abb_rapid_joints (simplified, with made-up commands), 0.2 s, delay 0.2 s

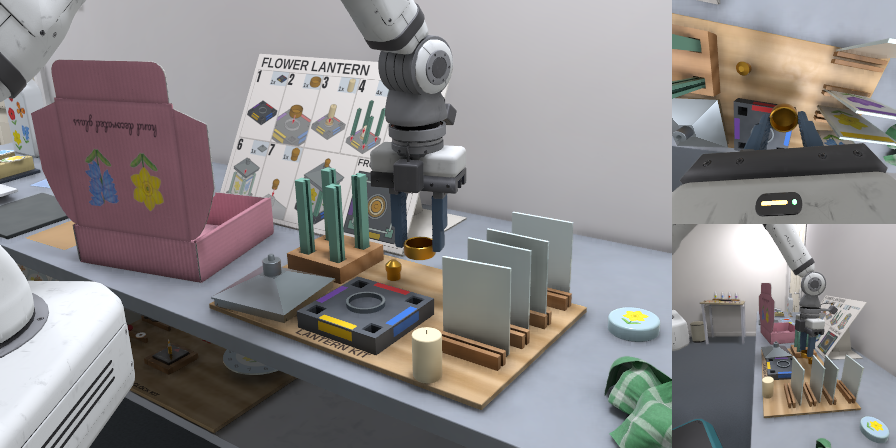R joints 42 45 99 0 36 -25, 480 -371 107, 0 0 -100, -28 -96 0, 39. Torso joints 518. Base. Camera -460 -426 488, 92 16 -35, 15 -99 -6
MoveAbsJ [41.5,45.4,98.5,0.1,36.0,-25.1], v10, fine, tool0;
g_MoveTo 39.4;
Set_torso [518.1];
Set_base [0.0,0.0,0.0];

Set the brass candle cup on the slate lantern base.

MoveAbsJ [39.3,41.0,112.8,0.2,26.4,-23.1], v300, fine, tool0;
g_MoveTo 0.3;
Set_base [-0.3,0.0,0.0];
